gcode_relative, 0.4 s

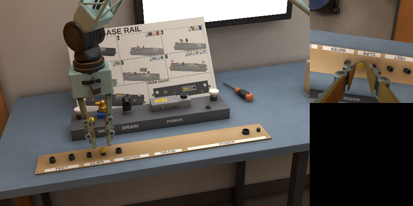R 642 -625 68, 0 0 -100, 100 0 0, 34. Base. Camera 604 395 677, -12 -89 -45, -98 17 -6

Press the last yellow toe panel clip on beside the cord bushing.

G91 G1 X0.2 Y-0.4 Z-21.9
